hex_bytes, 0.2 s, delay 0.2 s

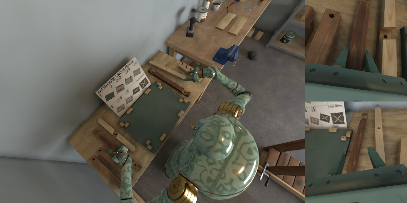R 218 911 678, -77 57 27, 33 -1 95, 60. L -331 1049 139, -57 70 42, 59 0 81, 38. Base. Camera 1912, -5 89 45, 100 5 0

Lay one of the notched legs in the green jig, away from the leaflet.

80080080080080080074589A92B6A97287F18D1FEB800800800
